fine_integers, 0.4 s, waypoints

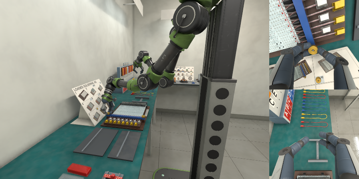R 449 -565 309, -1 -62 -78, -100 -7 7, 27, tips 0 -23 146, 12 21 146, -12 21 146. L 588 -18 60, -1 0 -100, 37 93 0, 16, tips 0 16 143, 12 -16 146, -12 -17 146. Base. Camera 187 905 481, 20 -95 -24, -98 -21 0
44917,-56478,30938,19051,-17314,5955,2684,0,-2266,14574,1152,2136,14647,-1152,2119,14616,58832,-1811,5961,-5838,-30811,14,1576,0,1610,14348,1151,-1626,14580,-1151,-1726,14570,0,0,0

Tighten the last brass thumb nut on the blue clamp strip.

44916,-56463,30951,19051,-17324,5973,2694,0,-2271,14570,1152,2121,14640,-1152,2128,14611,58796,-1793,6001,-5969,-30773,-12,2552,0,2200,14406,1152,-2241,14614,-1152,-2289,14600,-14,10,2
